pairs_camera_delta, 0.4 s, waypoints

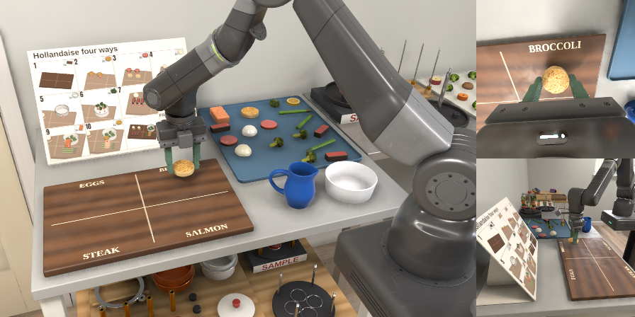R -135 17 1117, -2 83 55, 94 -17 29, 54. Base. Camera 696, 3 -83 -55

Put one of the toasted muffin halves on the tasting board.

position x=-108 y=+26 z=-42 rotation rx=-0.1 ry=-0.2 rz=+0.2 grip=-1 | base forward=+0 left=+0 turn_left=+0.0
